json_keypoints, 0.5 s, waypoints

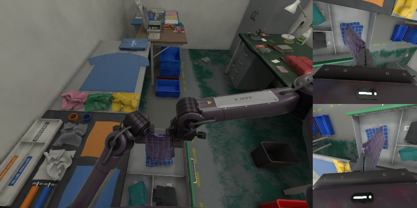R 429 -79 1024, 39 4 -92, -92 5 -38, 3. L 434 48 1050, 39 -6 -92, 92 -1 39, 2. Base. Head 0 49. Camera 134 -1 1589, 66 0 -75, 0 -100 0
{"right": {"points": [383.0, -83.6, 1134.7, 440.0, -79.2, 1028.6, 418.9, -78.0, 1019.7]}, "left": {"points": [387.4, 55.2, 1160.8, 443.7, 47.8, 1054.4, 423.6, 48.1, 1046.1]}, "base": [0.0, 0.0, 0.000], "head": [0.001, 0.849]}

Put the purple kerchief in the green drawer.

{"right": {"points": [302.4, -87.0, 1129.1, 360.6, -76.6, 1024.0, 339.1, -74.9, 1014.9]}, "left": {"points": [306.4, 58.5, 1153.9, 365.4, 51.3, 1049.0, 344.0, 51.6, 1039.5]}, "base": [0.1, -0.1, 0.000]}
